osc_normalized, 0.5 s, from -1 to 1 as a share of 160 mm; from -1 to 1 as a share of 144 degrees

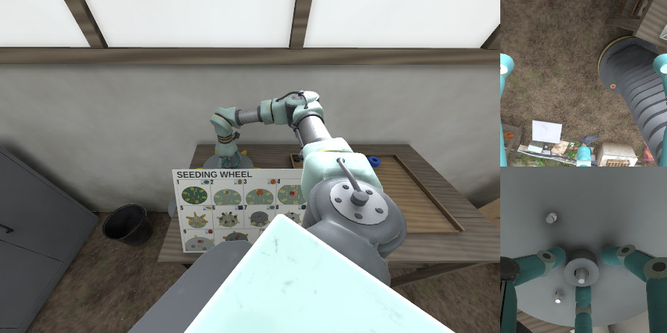R 507 -417 886, 1 0 -100, -95 32 -1, 42, tips 0 -29 146, 25 14 146, -25 14 146. L 496 189 1209, 0 0 -100, 0 -100 0, 142, tips 0 82 147, 71 -41 147, -71 -41 147. Base. Head -50 46. Camera 78 -63 1447, 44 -53 -72, -77 -64 0

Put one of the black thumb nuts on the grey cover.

[-0.139, -0.177, 0.197, 0.000, 0.001, 0.015, 0.47, 0.000, 0.019, -0.006, -0.030, -0.016, -0.006, 0.029, -0.018, -0.006, 0.000, 0.000, 0.000, 0.000, 0.000, 0.000, -1.00, 0.000, 0.000, 0.000, 0.000, 0.000, 0.000, 0.000, 0.000, 0.000, 0.000, 0.000, 0.000, 0.000, 0.000]
